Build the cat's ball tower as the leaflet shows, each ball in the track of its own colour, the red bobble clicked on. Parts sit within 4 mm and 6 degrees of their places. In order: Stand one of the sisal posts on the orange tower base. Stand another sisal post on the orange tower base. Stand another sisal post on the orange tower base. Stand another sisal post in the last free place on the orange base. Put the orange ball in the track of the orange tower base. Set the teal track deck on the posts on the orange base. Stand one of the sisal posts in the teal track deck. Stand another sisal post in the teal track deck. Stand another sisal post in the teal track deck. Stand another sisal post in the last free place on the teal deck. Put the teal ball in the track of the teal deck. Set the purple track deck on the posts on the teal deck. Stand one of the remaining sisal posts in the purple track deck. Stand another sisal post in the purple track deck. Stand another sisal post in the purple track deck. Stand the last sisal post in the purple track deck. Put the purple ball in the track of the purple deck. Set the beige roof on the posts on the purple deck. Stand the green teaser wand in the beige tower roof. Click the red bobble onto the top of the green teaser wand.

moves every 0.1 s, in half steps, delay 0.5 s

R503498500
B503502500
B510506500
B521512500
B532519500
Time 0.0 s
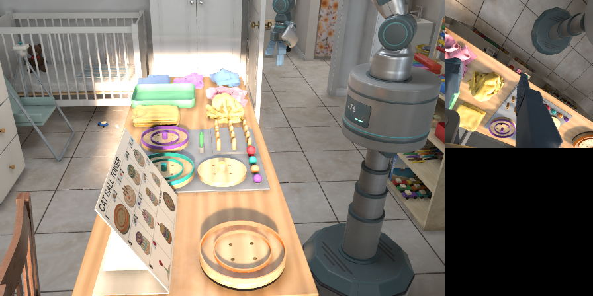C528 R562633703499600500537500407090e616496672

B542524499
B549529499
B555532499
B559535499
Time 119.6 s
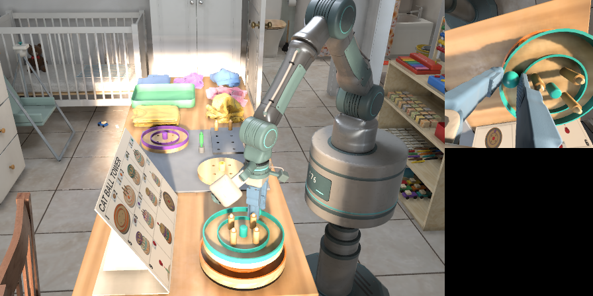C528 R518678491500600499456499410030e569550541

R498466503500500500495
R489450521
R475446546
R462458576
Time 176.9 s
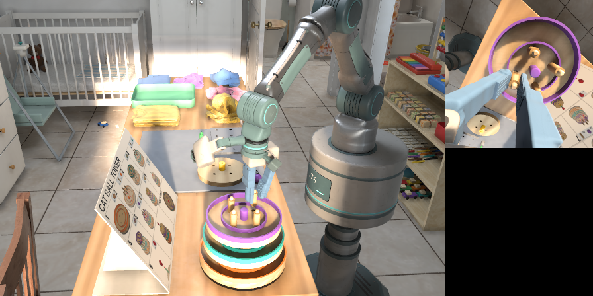C528 R515658481499600499407499463016e573547542

R502496501
R502496501501500498500
R502500501
R502506501
R502510501
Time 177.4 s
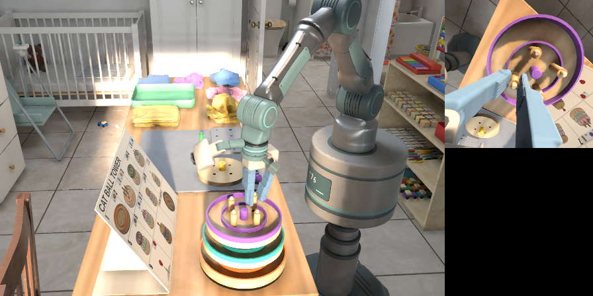C528 R515659482499600499407498463016e573548542

R503510502
R502508504
R500506503
hold
hold
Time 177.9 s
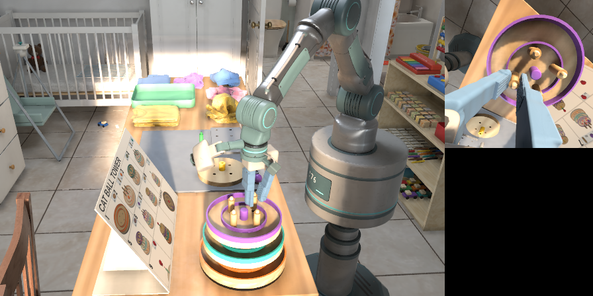C528 R515660481499600500407499463016e572549541

hold
R503496502499500502511
hold
hold
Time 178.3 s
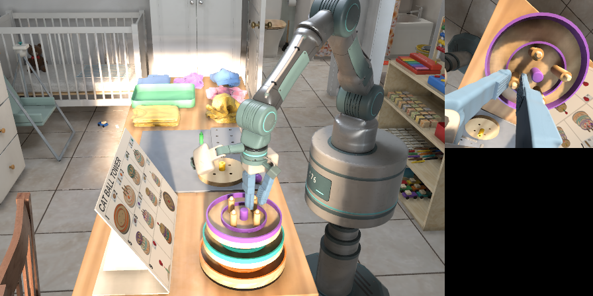C528 R515662481500600500407499463016e572549540

hold
hold
hold
R499492502
R497478500
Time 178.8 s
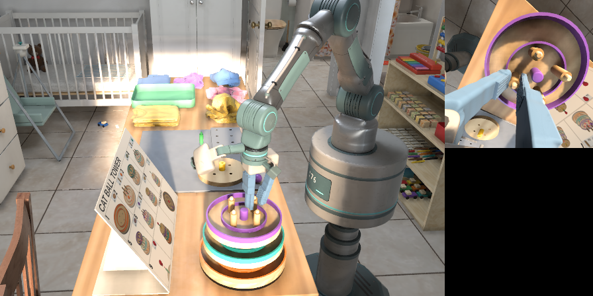C528 R515662481499600499407499463024e572549541

R496460505500500500512
R499438512
R504438534
R509460570
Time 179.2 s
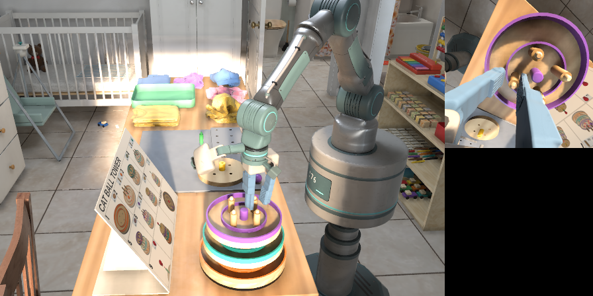C528 R515662481499600499407499463027e572549541

R512494600
R513516608
R514528607501500498500
R514534607
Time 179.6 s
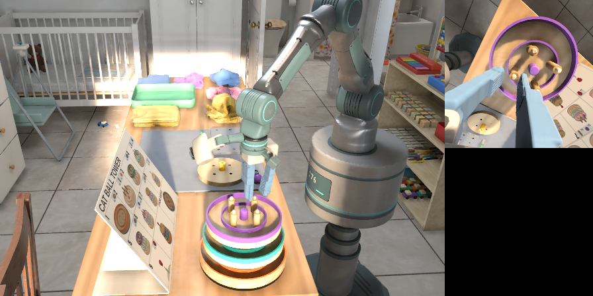C528 R515652483499600499407499463039e575545545

R514536607
R514536607
R513536605
R513536605
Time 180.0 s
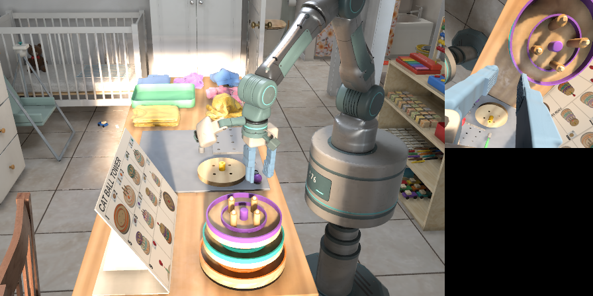C528 R517653501499600499407498463039e578540553

R514536604501500498500
R515536605
R514538604
R515542602
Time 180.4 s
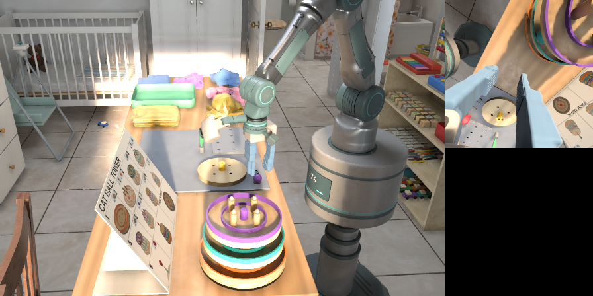C528 R520662525499600499407499463039e580535564

R513546598
R512552590
R510558573
R508560546
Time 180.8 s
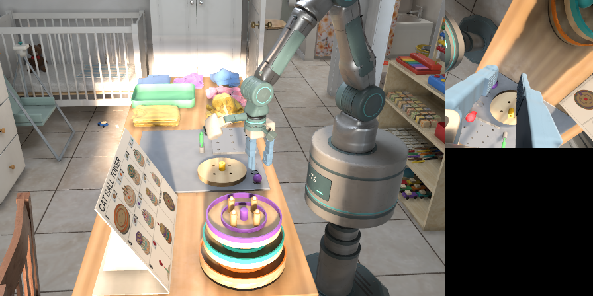C528 R522670546500600499407499463039e579534571

R505552524
R503536510
R503520502500500500500
R503508500
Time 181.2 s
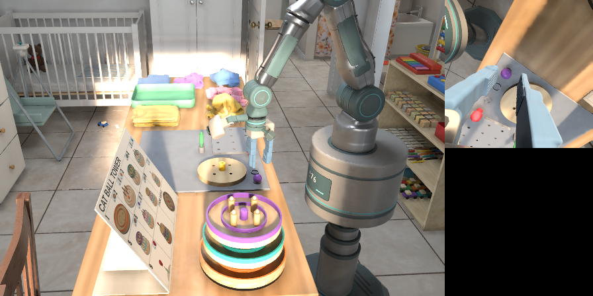C528 R524679562500600499407499463039e576535576

hold
hold
hold
R502504501
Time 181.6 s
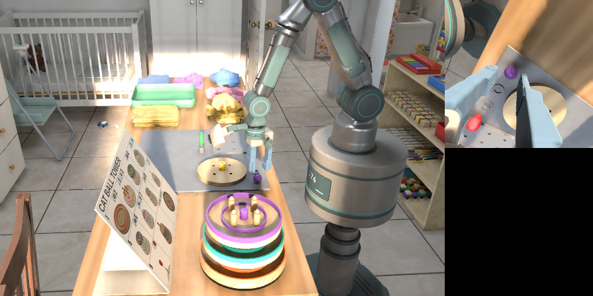C528 R525689567500600500407500463039e566540576

R502516501
R503528500
R504532501
R504526501
R504514501
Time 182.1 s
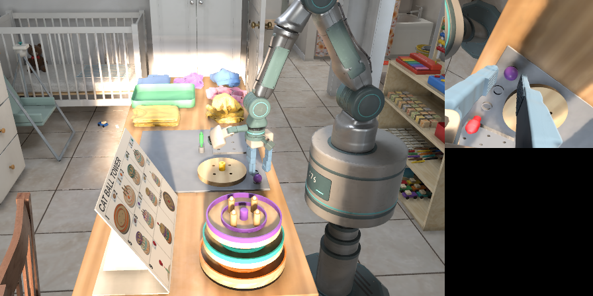C528 R525690567500600499407500463039e565540576

R504504501500500500488
hold
hold
hold
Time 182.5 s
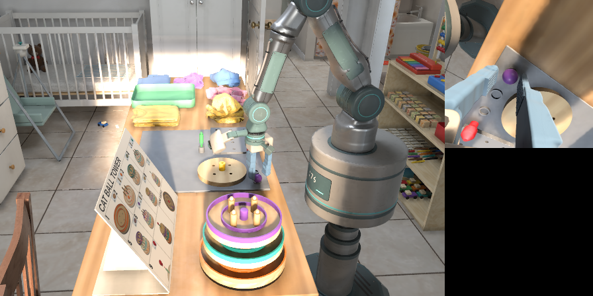C528 R525696567500600500407500463039e560544575

hold
hold
hold
hold
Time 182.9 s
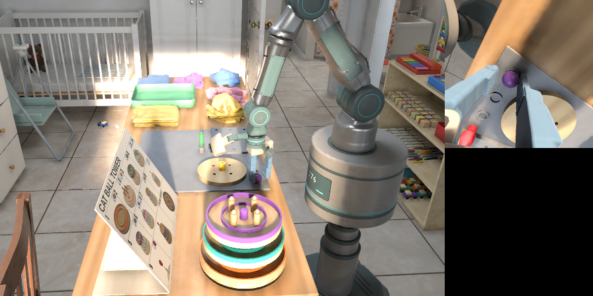C528 R525697567500600500407500463033e559544575

R501490498
R501476498
R501458488500502500500
R503442467500506500500
R501432440500510500500
R500432417500514500500
R500436404500516500500
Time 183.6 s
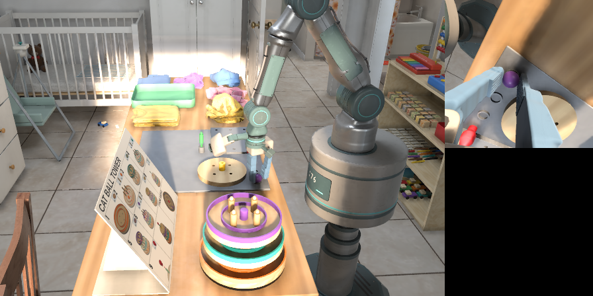C528 R525696567500600500407500463030e561543575

R502444396500516500500
R501448393500516500500
R501450393500516500500
R501450393497516500500
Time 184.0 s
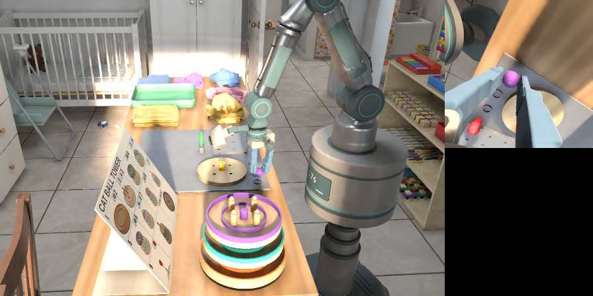C528 R525684559500600500405500468030e572537572

R501450393497516500500
R500450392497516500500
R500450392498516499500
R501450393498516499500
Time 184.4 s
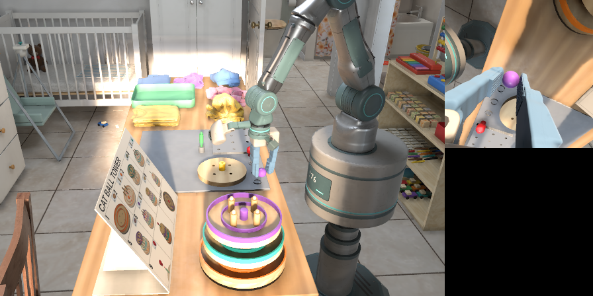C528 R525673538500600500402500479030e579536566

R501450393498516499500
R501452393497516500500
R501454393497516500500
R501462393499516502500
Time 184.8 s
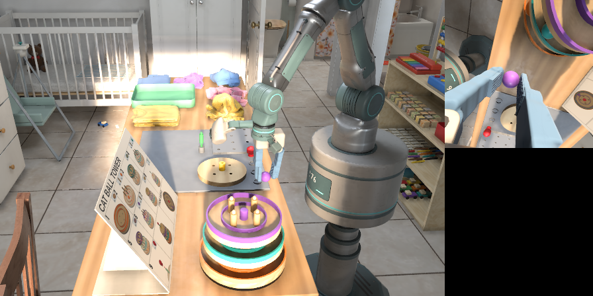C528 R525663516500600500400500490030e581536559

R501478393500514500500
R503506411498510499500
R502538448
R501552483
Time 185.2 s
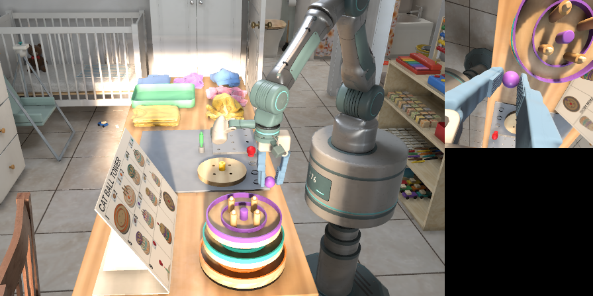C528 R525654493500600500400500502030e581540550

R500542500
R499524504
hold
R502502504
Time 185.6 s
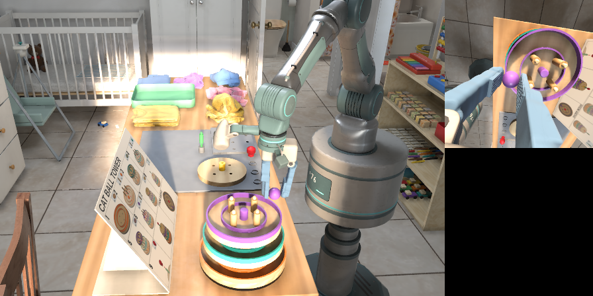C528 R525652473501600500401501511030e578547539

hold
hold
hold
R500498503
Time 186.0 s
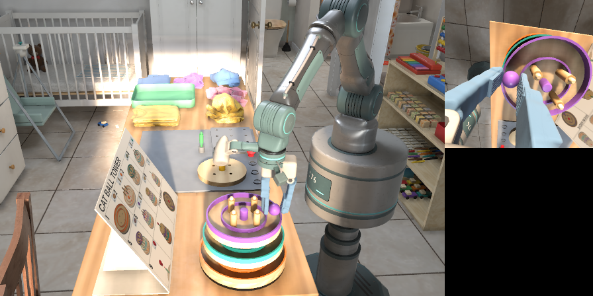C528 R525660472501600499401501511030e577549537

R502502504
R502506504
R503508502
R502508501
R500510503
R500508503
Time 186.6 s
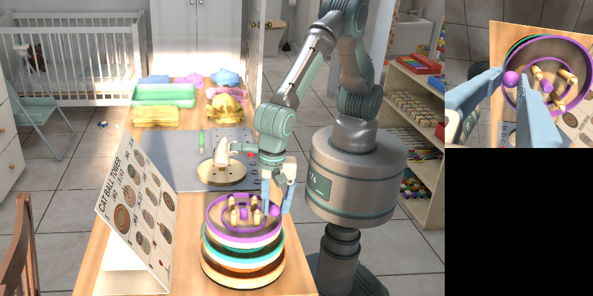C528 R525660472501600499401501511030e577549537

hold
R502498501
hold
hold
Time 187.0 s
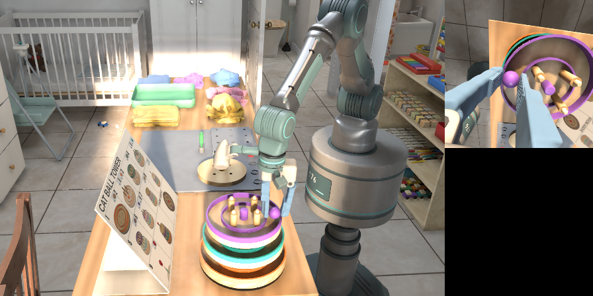C528 R525662472501600499401501511030e576549536

R500498503499500502511
hold
hold
hold
R500494503
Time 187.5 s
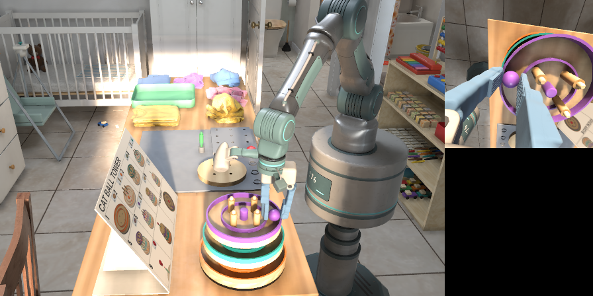C528 R525663472501600499401501511030e576550536

R499480504
R498462503500500500497
R498438503
R497424510
R490432543500496500500
